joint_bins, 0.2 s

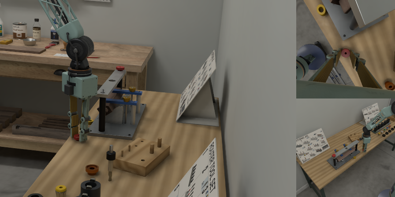R joints 26 29 119 0 33 -57, 608 -282 879, 0 0 -100, 52 -85 0, 41. Torso joints 13. Camera 386 -1909 1558, 28 91 -30, 96 -27 6

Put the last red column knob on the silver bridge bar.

128 128 128 128 128 128 42 128
